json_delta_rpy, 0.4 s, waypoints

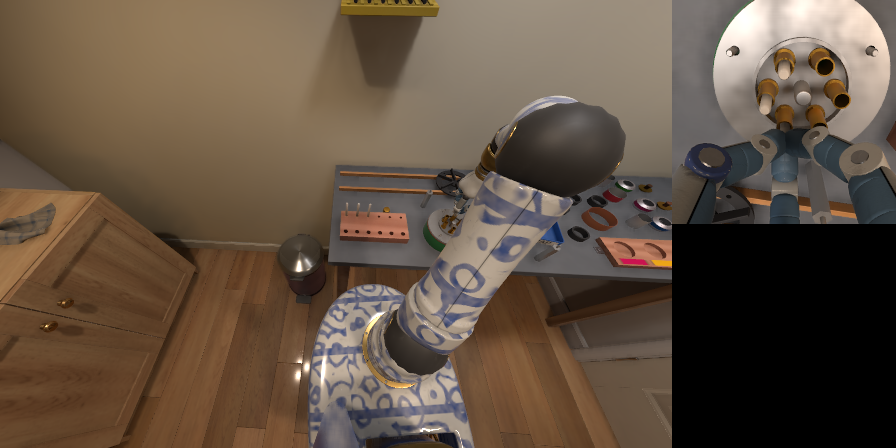R 423 -265 113, 1 0 -100, 41 91 0, 0, tips 0 -5 147, 6 4 146, -5 4 147. Base. Camera 10 148 672, 56 -3 -83, -5 -100 0

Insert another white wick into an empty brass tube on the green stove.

{"arm": {"position": {"x": 0.0, "y": 0.0, "z": -10.5}, "rotation": {"roll": 0.1, "pitch": 0.2, "yaw": 0.0}, "thumb": {"thumb_x": 0.0, "thumb_y": 7.2, "thumb_z": -3.5}, "index": {"index_x": -7.1, "index_y": -4.6, "index_z": -4.0}, "middle": {"middle_x": 7.3, "middle_y": -6.6, "middle_z": -4.3}}, "base": {"forward": -0.1, "left": 0.2, "turn_left": 0.0}}
